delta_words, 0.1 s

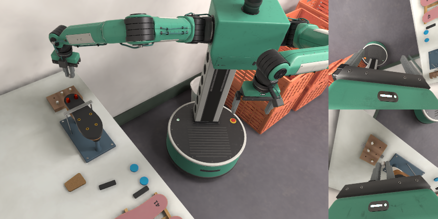R -369 931 961, 0 100 0, 99 0 -16, 16. L 356 739 632, 0 100 0, -100 0 -4, 110. Base. Camera 1125, 6 77 64, 100 -7 0

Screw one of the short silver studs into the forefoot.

R right 22 up 32 near 37 ccw 15 close 7 L right 0 B500500500
